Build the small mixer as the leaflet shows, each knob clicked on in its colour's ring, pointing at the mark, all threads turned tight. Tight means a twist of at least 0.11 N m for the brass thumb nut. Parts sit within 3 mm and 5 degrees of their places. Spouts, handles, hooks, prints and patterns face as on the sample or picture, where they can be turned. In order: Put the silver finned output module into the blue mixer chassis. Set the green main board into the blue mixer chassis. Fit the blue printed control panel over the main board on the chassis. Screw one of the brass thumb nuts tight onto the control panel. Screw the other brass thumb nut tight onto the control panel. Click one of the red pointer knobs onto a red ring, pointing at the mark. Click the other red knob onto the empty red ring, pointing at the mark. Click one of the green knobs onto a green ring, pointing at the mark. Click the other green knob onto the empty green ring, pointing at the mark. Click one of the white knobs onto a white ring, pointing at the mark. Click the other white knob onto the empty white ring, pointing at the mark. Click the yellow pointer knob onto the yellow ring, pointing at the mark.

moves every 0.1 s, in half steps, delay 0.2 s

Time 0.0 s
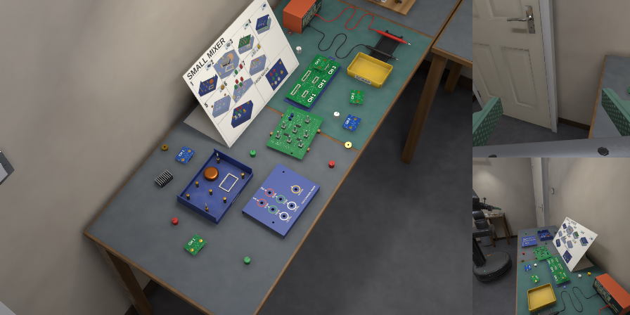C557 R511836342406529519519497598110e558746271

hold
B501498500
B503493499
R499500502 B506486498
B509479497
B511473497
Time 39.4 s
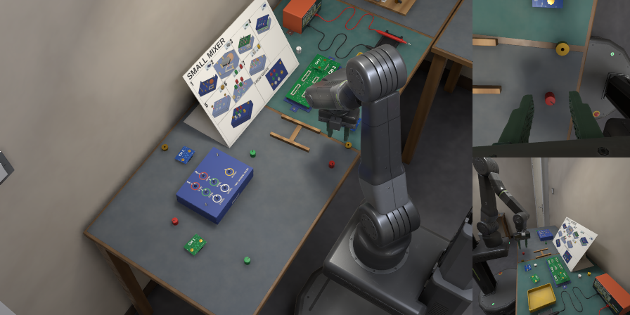C557 R561888517504600495591495458039e564754467

R511558507503506500500
R503536500
R499516498
hold
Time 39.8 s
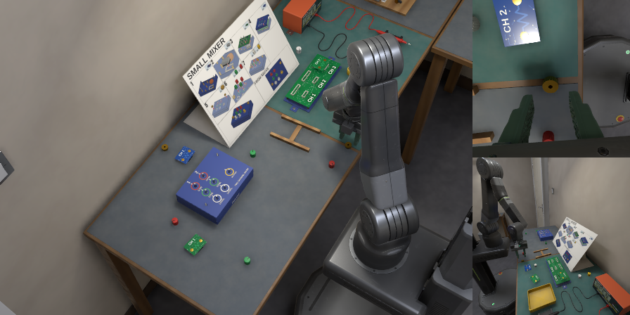C557 R569901521499600499584500445039e565760481

hold
hold
R500500497
R500498497502500499500
R500486497503500498500
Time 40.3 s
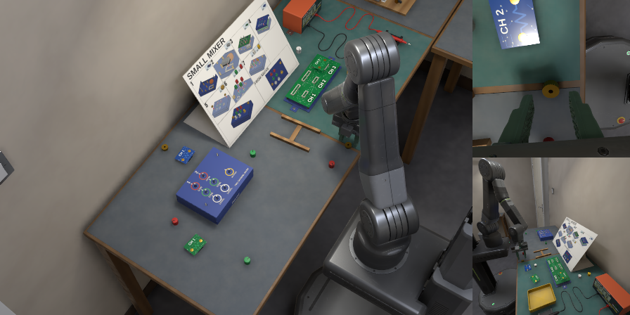C557 R569903521500600499584500445039e564761483

R498474497506502498500
R499468496509504495500
R500468497511506491500
R502482496513508490500
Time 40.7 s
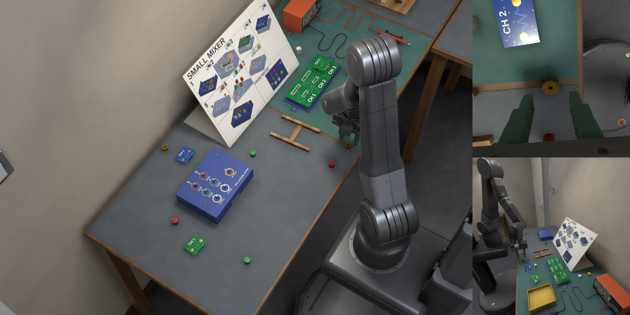C557 R569900521501600503583500444039e564759480

R500496497514508489500
R502500499515508490500
R502500499517508492500
R501506502514506492500
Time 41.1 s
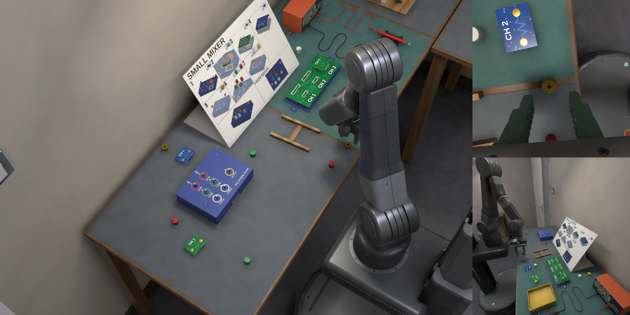C557 R569897521509599512580500440039e563757474

R500516503511504494500
R501532504503504498500
R501544504
R501544504
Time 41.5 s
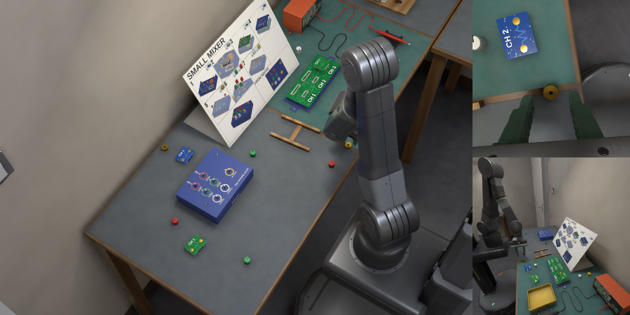C557 R569900521515597520577501437039e561758475

R501538502
R503526500
R502516499498500501500
hold
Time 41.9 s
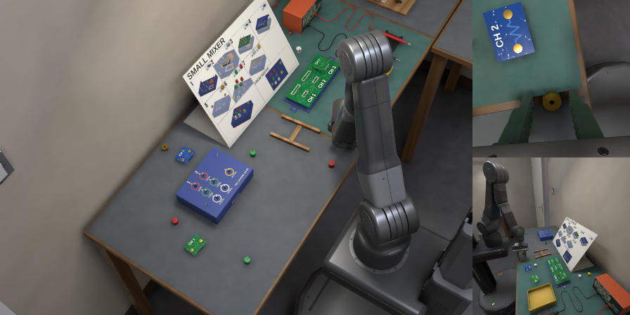C557 R569909522515597519577500436039e561764487

R500500500
hold
R499500498500500500492
hold
R500498497
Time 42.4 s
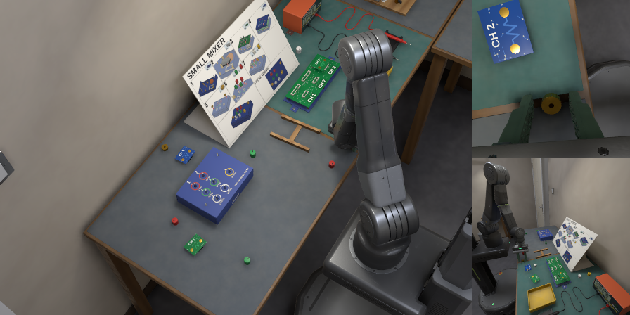C557 R570910523515597518577500436039e562766490

R502498499
R502498499502500499470
hold
hold
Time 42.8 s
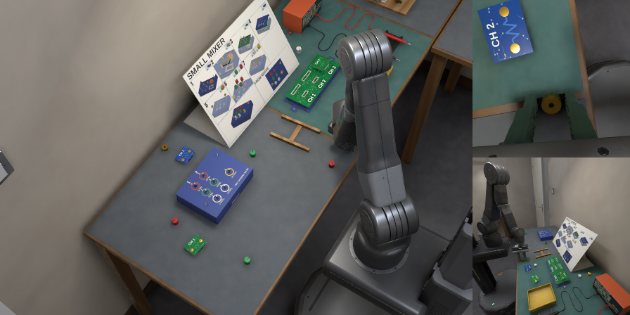C557 R569910523515597518577500436031e562766490

hold
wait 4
R496500495
hold
hold
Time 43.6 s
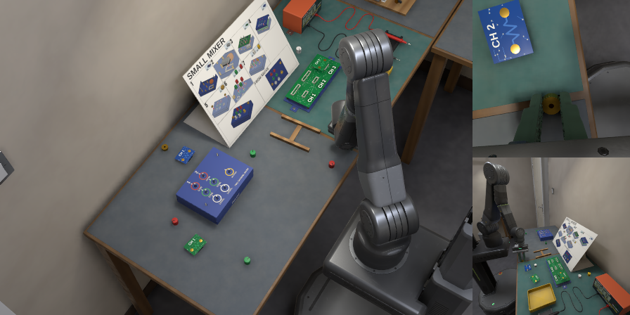C557 R570910523515597519577500436019e562766490

R498488494500498500500
R498472494502496496500
R498448494504496492500
R497430492503496490500
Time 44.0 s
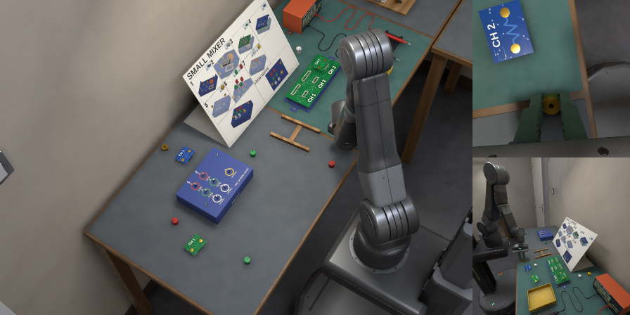C557 R569909522516597519577500436019e561765489

R491418489499498496500
R482418484497496502500
R455436472491484505500
R429458462488470504500
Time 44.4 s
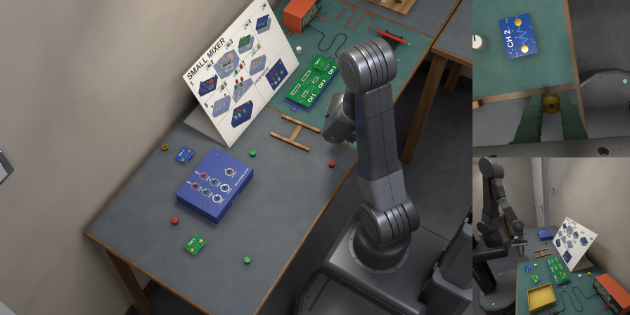C557 R568895521519596521579498438019e561756472

R411478455487458500500
R402492453488450497500
R398498451488446494500
R398498451489446496500
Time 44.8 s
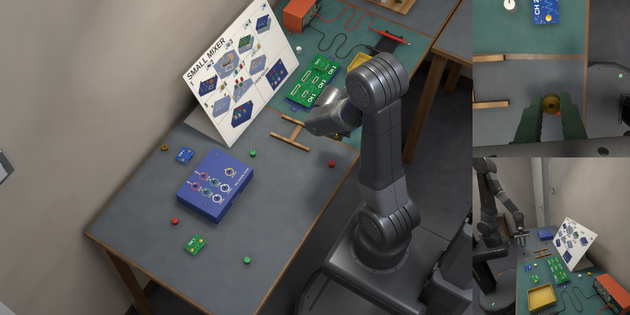C557 R555885513514598517590495456019e562751456

R399498449490448497500
R399500449490450497500
R398500451490452497500
R398500451490452497500
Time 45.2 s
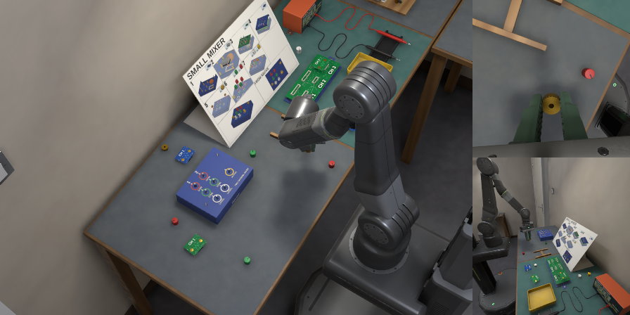C557 R532884503511598515599490495019e555751451

R398498451492454499500
R399498452492456499500
R399498452491458502500
R398500451491460502500
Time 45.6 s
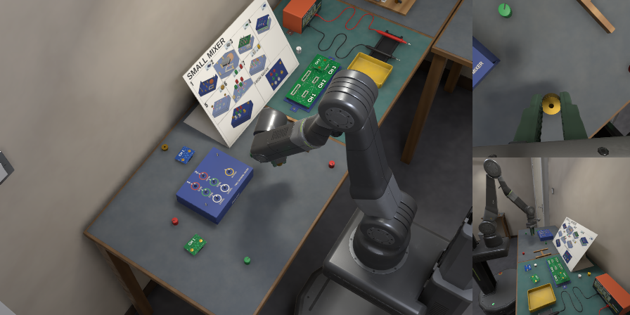C557 R510884491509599512594488531019e546753447

R398500451491462502500
R398500451492462503500
R400498451491464505500
R402498453491466505500
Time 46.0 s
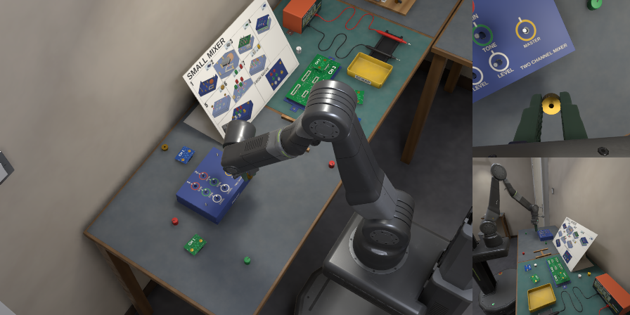C557 R487884480505600508580491559019e536756443

R407498456492468506500
R421500461492472506500
R446504474495482504500
R470508485497490502500
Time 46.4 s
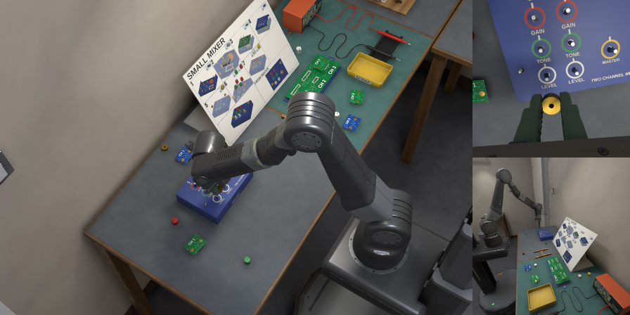C557 R466883470501600502562497579019e526761440

R489504493
hold
hold
hold
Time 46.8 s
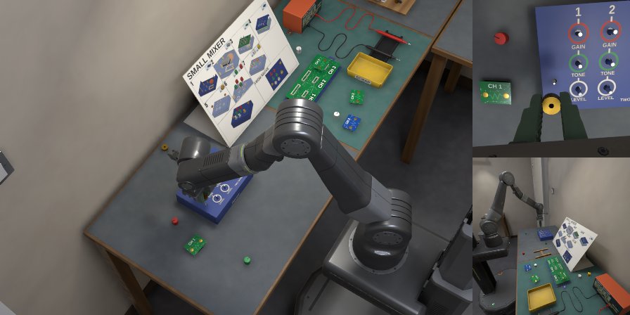C557 R457885466499600499554501584019e521764439

hold
hold
R504500502
hold
R504498502
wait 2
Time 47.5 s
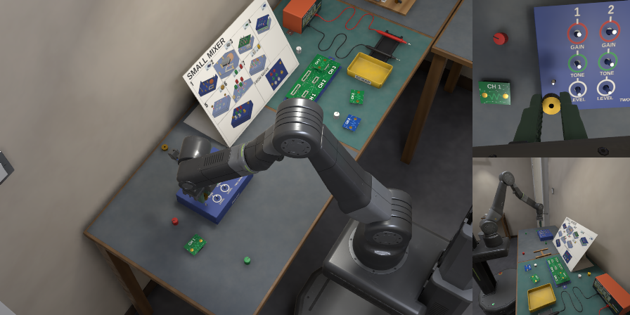C557 R458885466499600499554501584019e521764440

R501510502
R500520503
R500532503
R501536504502500499500
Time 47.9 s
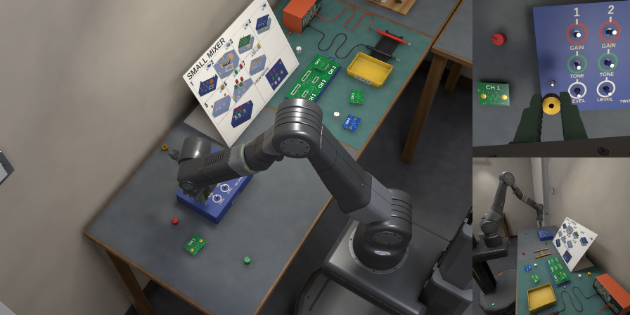C557 R458886466499600500554501584019e521764440

R501530504
R501518502
R503512500
R503512500
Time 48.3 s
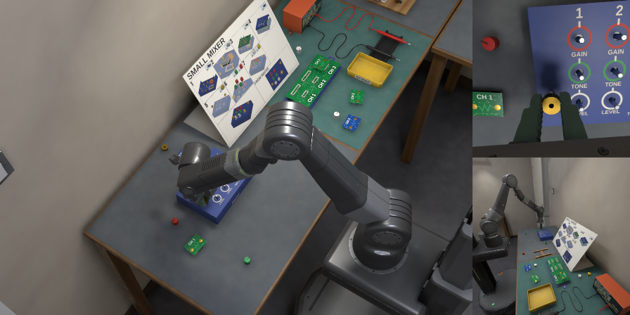C557 R457893467500600500554500584019e516768441

hold
R502500499
hold
hold
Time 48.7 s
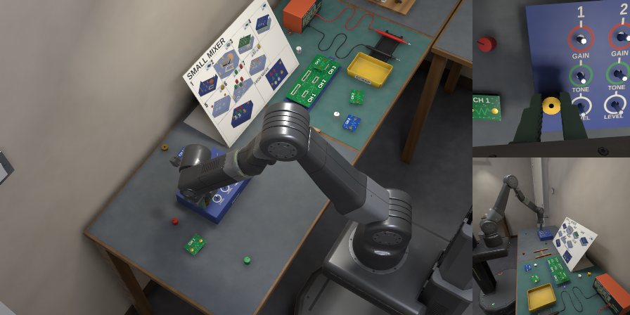C557 R457896467500600500554500584019e514769441

R501502502
R501504502501500502504
R503504500
R503504500500508500500
R503502500500548500500
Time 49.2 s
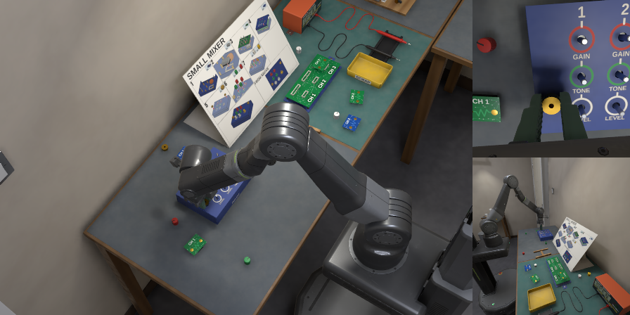C557 R457896467499600501554500584019e514769441

R503500500500590500500
R503500500500610500500
R503500500500614500500
R503500500500612500500
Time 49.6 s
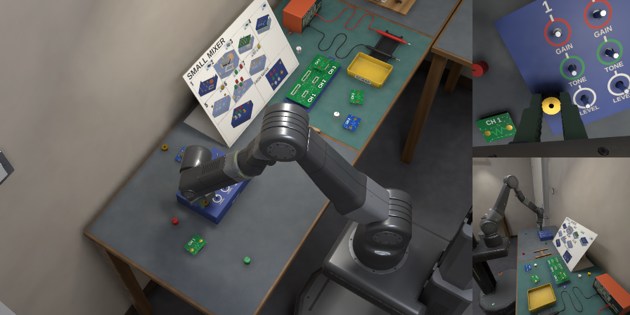C557 R457897467500600500586500552019e514769441

R503500500501612502500
R503500500501614502500
R502500499500614500500
R502500499498614501500
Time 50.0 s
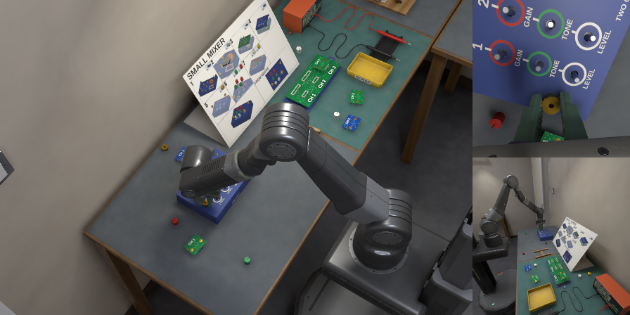C557 R458897467500600501595500469019e514769441

R502500499501614502500
R502500499501614502500
R502500499501614502500
R500500500501612502500
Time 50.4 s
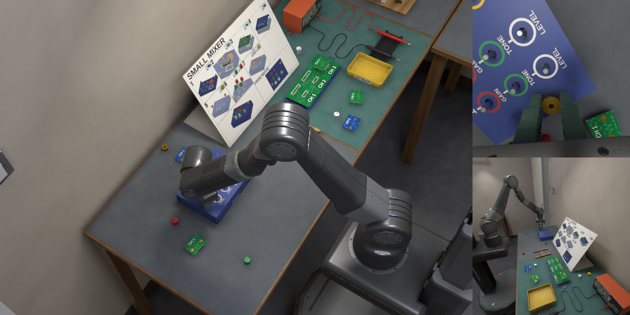C557 R458897467500600500538500408019e514769441

R500500500501612502500
R500500500501614502500
R500500500501614502500
R500500500501614502500
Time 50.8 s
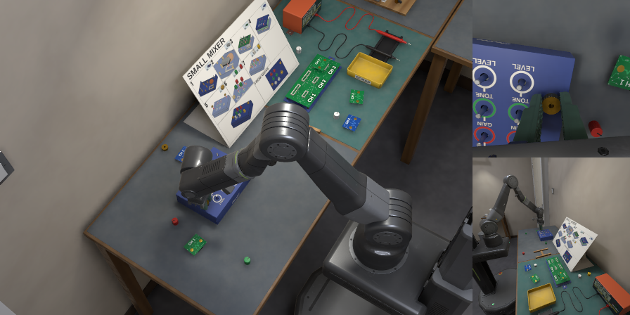C557 R458897467500600500455500411019e514769441

R500500500501614502500
R500500500501614502500
R500500500501612502500
R500500500501612502500
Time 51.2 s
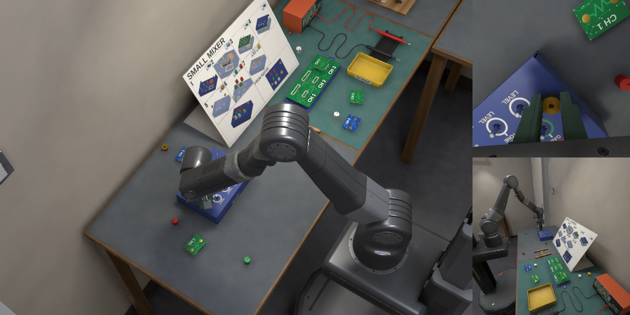C557 R458897466500600500403500476019e514769441

R501500502501614502500
R501500502501614502500
R501500502501614502500
R501500502501614502500
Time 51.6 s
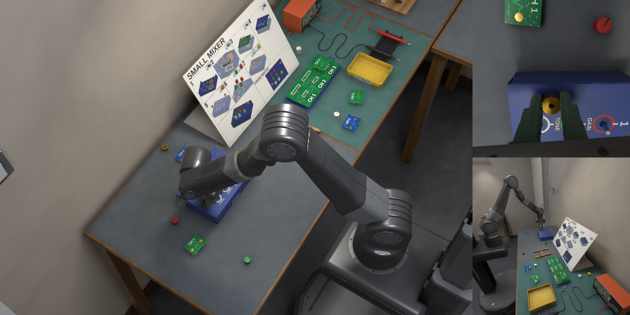C557 R457897467500600500419500558019e514769441

R501500502501606502500
R501500502501566502500
hold
hold
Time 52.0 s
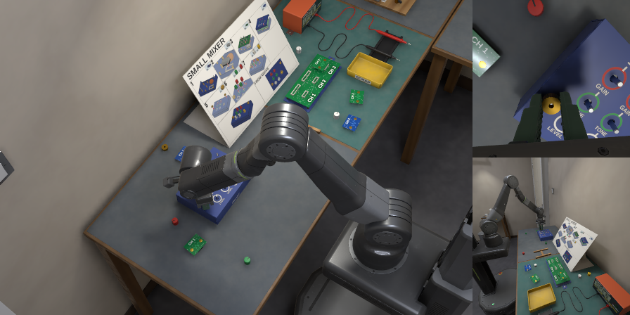C557 R457897467500600500478500598019e514770441

hold
R503500500500500500510
hold
hold
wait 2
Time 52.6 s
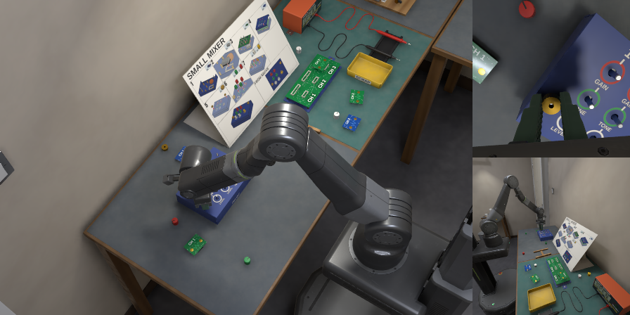C557 R457897467500600500489500599019e514770441

hold
R503498500501474502500
R503498500500426500500
R504498499500394500500
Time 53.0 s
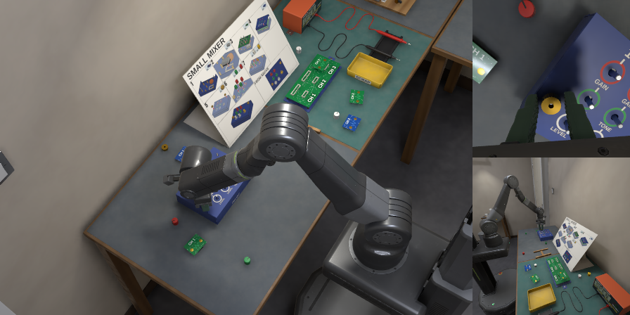C557 R457897467500600500486500599029e514770441

R503498500500386500500
R503498500500384500500
R503498500499384498500
R503498500499384498500
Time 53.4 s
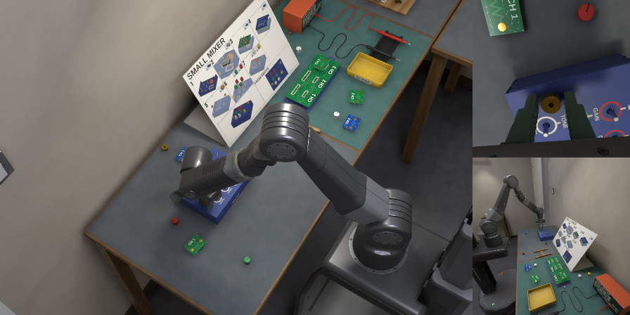C557 R457897467499600501421499561029e514769441

R503498500500384500500
R503500500500384500500
R503498500500384500500
R500498500500384500500
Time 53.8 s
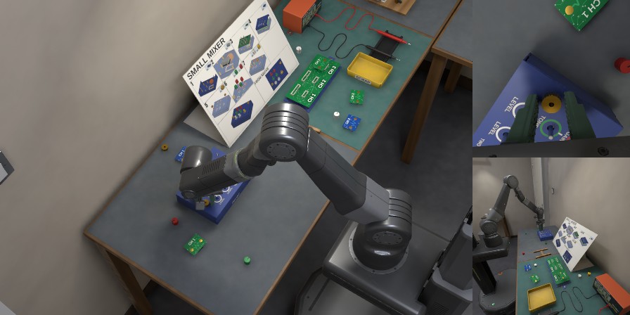C557 R458897467500600501403500477029e514769441

R502498499500384500500
R503500500500384500500
R503498500500384500500
R503498500500384500500
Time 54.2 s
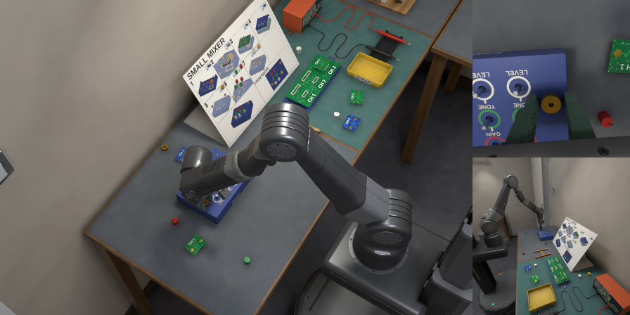C557 R457897467499600501456500410029e514769441

R503498500500384500500
R503500500500384500500
R502498499500384500500
R500498500502384499500
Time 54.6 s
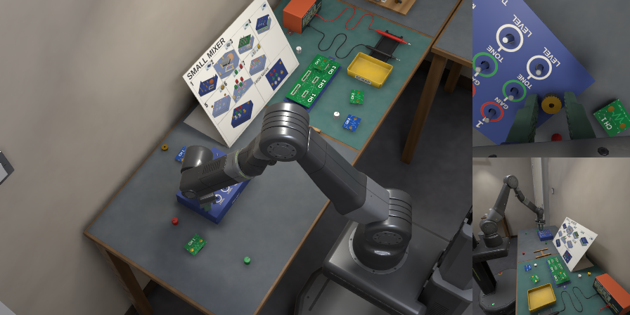C557 R458897467499600500541500409029e514769441

R501498502502384499500
R503500500500384500500
R503498500500384500500
R503498500500384500500
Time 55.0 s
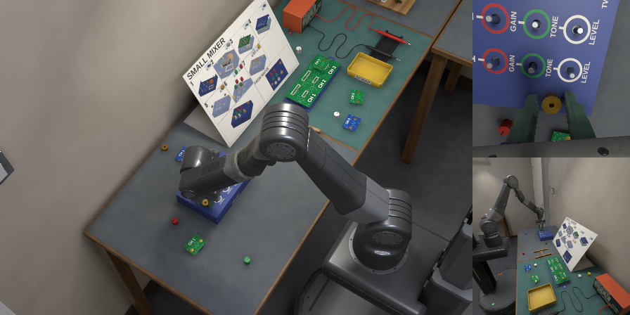C557 R457897467500600501596500473029e514769441

R502498499500384500500
R502498499500384500500
R503498500500384500500
R503498500500410500484
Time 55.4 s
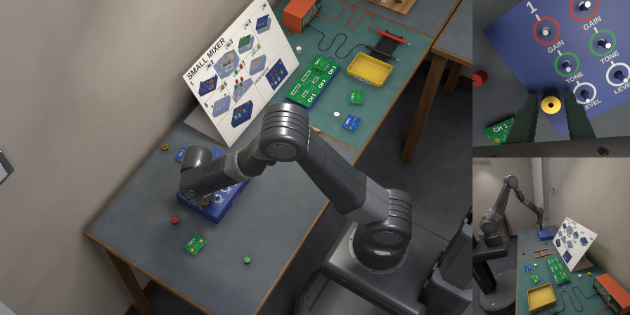C557 R457897467500600501582500557029e514769441

R503500500500458500500
R503500500500490500500
hold
hold
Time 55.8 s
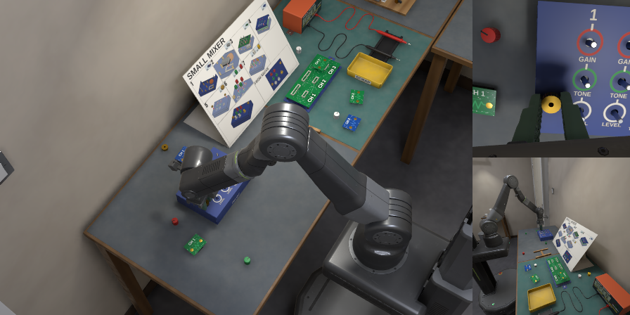C557 R458897467499600501542500591020e514769441

hold
R503498500500500500504
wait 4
R501498502500550500500
R501498502500598500500
R501498502500614500500
R501498502501616502500
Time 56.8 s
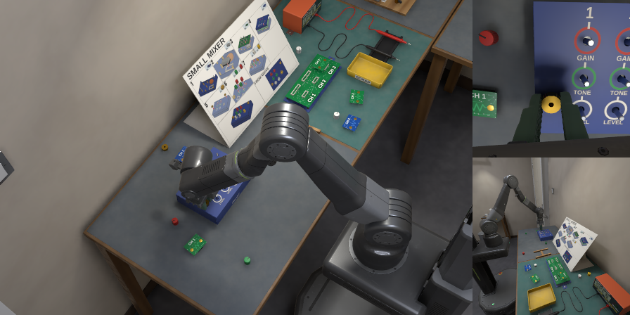C557 R458897467500600500556500583020e514769441

R503498500501616502500
R503498500500616500500
R503498500500616500500
R503498500500616500500
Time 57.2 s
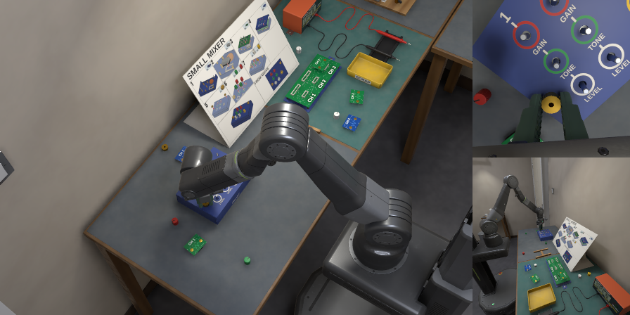C557 R457897467500600500599500511020e514769441

R503498500500616500500
R503500500500616500500
R503500500501616502500
R503500500501616502500
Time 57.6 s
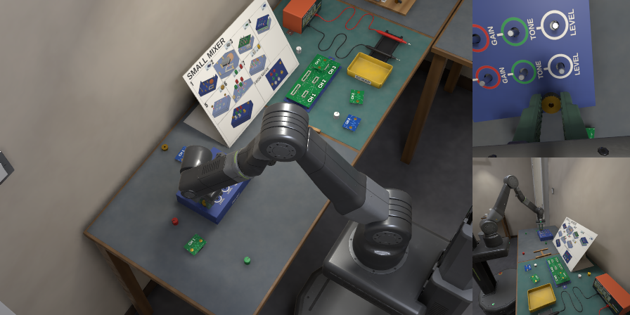C557 R458897467500600500572500430020e514769441

R501500502500616500500
R501500502500616500504
R501498502500616500500
R501498502501616502500
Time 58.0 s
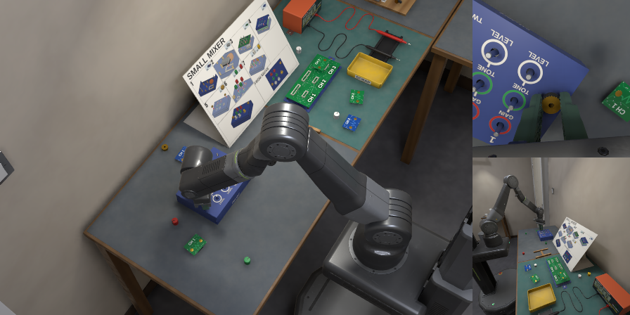C557 R458897467500600500492500400019e514769441

R501498502501616502500
R501498502501616502500
R501498502501616502500
R501498502501616502500
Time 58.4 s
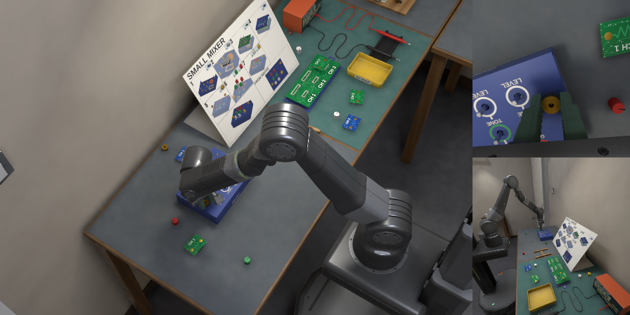C557 R458897467500600500418500442019e514769441

R501498502501616502500
R501498502500616500500
R503498500500616500500
R503498500501616502500
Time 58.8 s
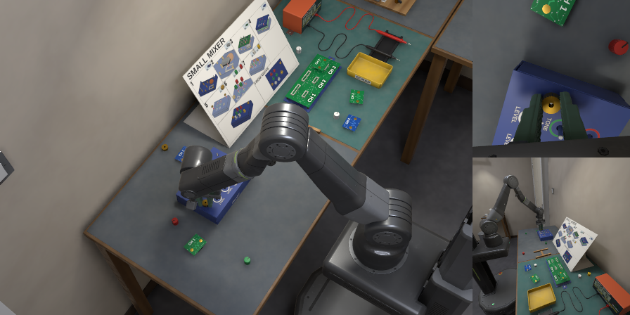C557 R457897467500600500404500526019e514769441

R503498500501616502500
R503498500500608500500
R503498500500568500500
hold
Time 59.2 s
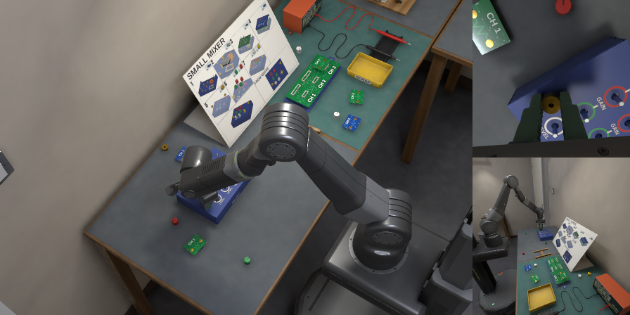C557 R457897467499600500459500591019e514769441

R503498500500504500500
hold
hold
R503498500500500500510
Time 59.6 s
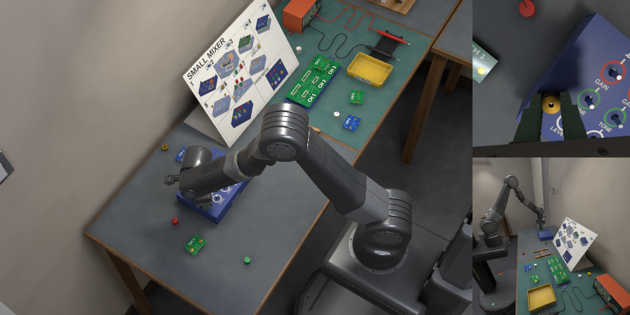C557 R457897467499600500488500599019e514769441

hold
hold
hold
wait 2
R503500500500492500500
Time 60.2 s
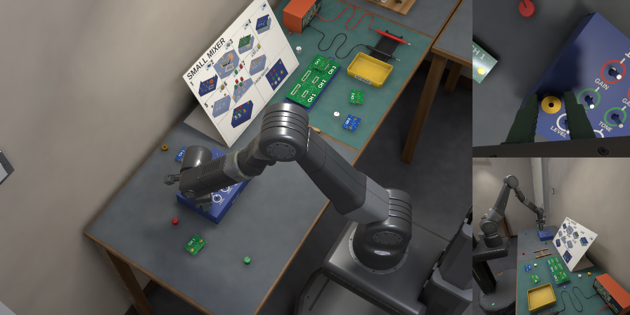C557 R457897467500600500488500599029e514769441

R503500500500450500500
R503498500500406500500
R503498500500388500500
R503498500500386500500
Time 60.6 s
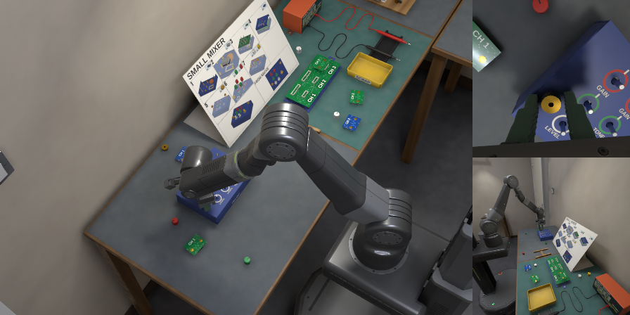C557 R458897467500600500463500593029e514769441

R503498500500384500500
R503498500500384500500
R502498499500384500500
R502498499500384500500
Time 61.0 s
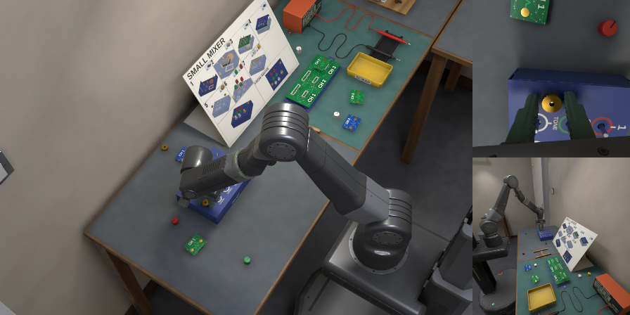C557 R458897467500600500405500531029e514769441

R503500500500384500500
R503500500500384500500
R501498502500384500500
R501498502500384500500
